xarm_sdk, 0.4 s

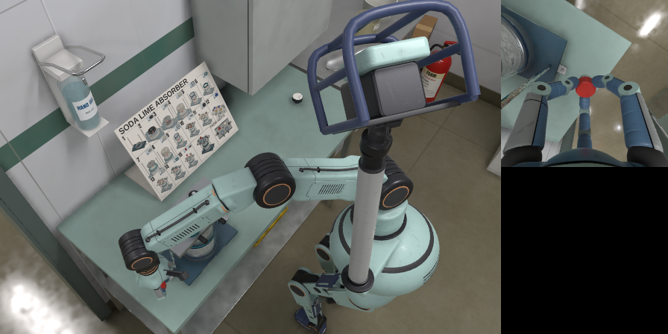R 317 560 100, 0 -8 -100, 5 100 -8, 25, tips 0 -18 146, 18 11 146, -19 11 146. Base. Camera -167 767 1283, 37 -47 -80, -78 -62 0
arm.set_servo_cartesian([317.5, 560.0, 100.4, -175.6, 0.4, 177.0])
arm.set_gripper_position(151)
arm.move_thumb(0.0, -18.1, 146.0)
arm.move_index(18.3, 10.7, 146.0)
arm.move_middle(-19.5, 11.5, 145.8)
base.move(0.0, 0.0, 0.0)

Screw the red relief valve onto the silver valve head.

arm.set_servo_cartesian([348.2, 555.0, 175.2, -177.3, -1.7, 212.7])
arm.set_gripper_position(61)
arm.move_thumb(0.0, 1.9, 136.0)
arm.move_index(-7.8, -4.1, 130.0)
arm.move_middle(5.4, -2.6, 130.8)
base.move(0.0, -0.1, 0.0)
